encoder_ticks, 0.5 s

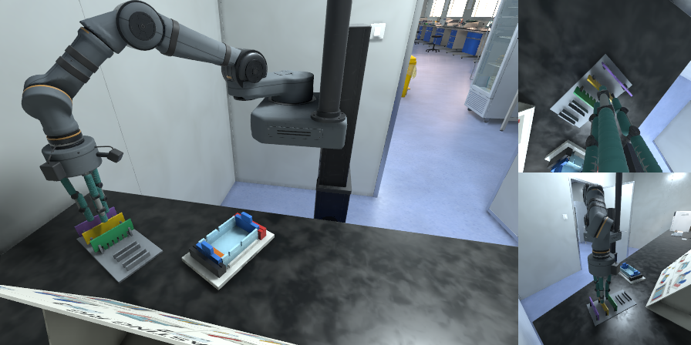R joints -37 -13 59 70 -16 59 -33, 488 450 85, 0 0 -100, 92 -40 0, 30. Torso joints 844. Base. Camera -61 855 505, 24 -83 -51, -97 -25 -4
1631,1899,2717,2847,1866,2724,1674,30,844,0,0,2048

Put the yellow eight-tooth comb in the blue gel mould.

1630,1901,2746,2836,1872,2703,1680,30,844,0,0,2048
